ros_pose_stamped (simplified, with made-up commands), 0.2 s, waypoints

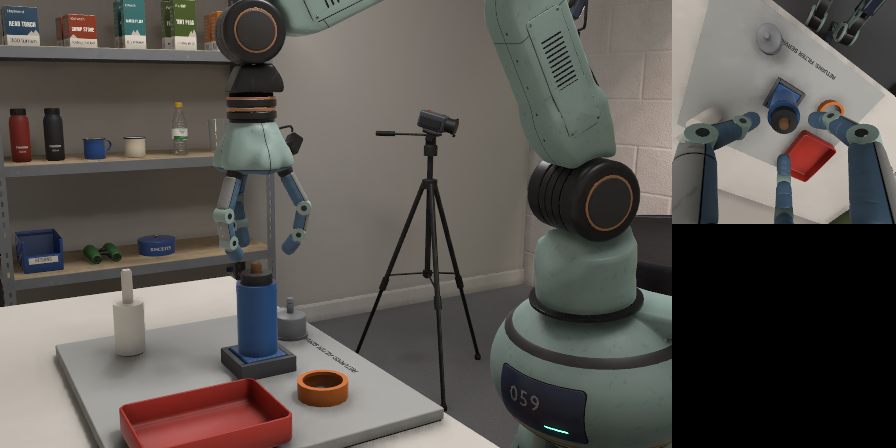R 435 -154 178, -1 0 -100, 14 99 0, 62, tips 0 -39 147, 34 20 147, -34 19 147. Base. Camera 891 564 367, -62 -76 -19, -78 63 0
pose: {position: {x: 0.4352, y: -0.1539, z: 0.1785}, orientation: {x: -0.072, y: -0.997, z: 0.000, w: 0.004}}
gripper: {position: 0.0623}
thumb: {thumb_x: 0.0000, thumb_y: -0.0391, thumb_z: 0.1465}
index: {index_x: 0.0341, index_y: 0.0200, index_z: 0.1470}
middle: {middle_x: -0.0337, middle_y: 0.0192, middle_z: 0.1465}
base: {forward: 0.0000, left: 0.0000, turn_left: 0.000}

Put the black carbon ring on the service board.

pose: {position: {x: 0.4352, y: -0.1538, z: 0.1595}, orientation: {x: -0.072, y: -0.997, z: -0.001, w: 0.003}}
gripper: {position: 0.0538}
thumb: {thumb_x: 0.0000, thumb_y: -0.0341, thumb_z: 0.1455}
index: {index_x: 0.0271, index_y: 0.0160, index_z: 0.1450}
middle: {middle_x: -0.0277, middle_y: 0.0162, middle_z: 0.1455}
